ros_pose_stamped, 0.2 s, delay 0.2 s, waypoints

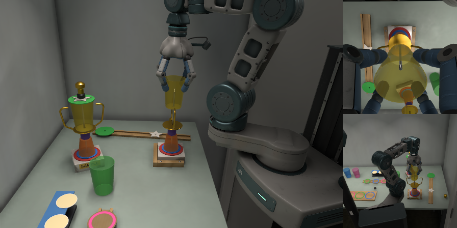R 312 -270 294, 0 0 -100, 86 50 0, 63, tips 0 -40 157, 42 0 157, 0 42 157, -41 0 157. Base. Camera 578 499 553, -29 -86 -41, -95 30 5
pose: {position: {x: 0.3119, y: -0.2704, z: 0.2944}, orientation: {x: -0.499, y: -0.867, z: -0.001, w: 0.002}}
gripper: {position: 0.0630}
thumb: {thumb_x: 0.0000, thumb_y: -0.0403, thumb_z: 0.1573}
index: {index_x: 0.0416, index_y: 0.0000, index_z: 0.1572}
middle: {middle_x: 0.0000, middle_y: 0.0418, middle_z: 0.1572}
ring: {ring_x: -0.0407, ring_y: 0.0000, ring_z: 0.1573}
base: {forward: 0.0000, left: 0.0000, turn_left: 0.000}

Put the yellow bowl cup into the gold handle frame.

pose: {position: {x: 0.3120, y: -0.2705, z: 0.2356}, orientation: {x: -0.499, y: -0.867, z: -0.001, w: 0.001}}
gripper: {position: 0.0486}
thumb: {thumb_x: 0.0000, thumb_y: -0.0329, thumb_z: 0.1558}
index: {index_x: 0.0288, index_y: 0.0010, index_z: 0.1541}
middle: {middle_x: 0.0010, middle_y: 0.0289, middle_z: 0.1542}
ring: {ring_x: -0.0279, ring_y: 0.0010, ring_z: 0.1542}
